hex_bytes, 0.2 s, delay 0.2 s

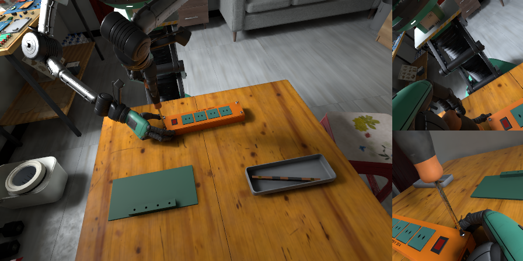R -162 532 477, 76 55 34, 40 1 -92, 68, tips 15 7 124, 24 92 125, 6 90 125, -10 43 56, -22 42 51. L -156 341 450, -5 100 2, 26 3 -97, 24, tips 14 -27 124, 23 -65 125, 6 -67 126, -10 -43 56, -21 -38 54. Base. Camera 1237, -8 77 64, 99 10 0

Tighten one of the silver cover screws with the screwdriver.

80080080080080080070D8008008008008008008008008008008008008008008007FC7FF7B98017EE76BE6E800800800800800800800800800800800800800800800800800800
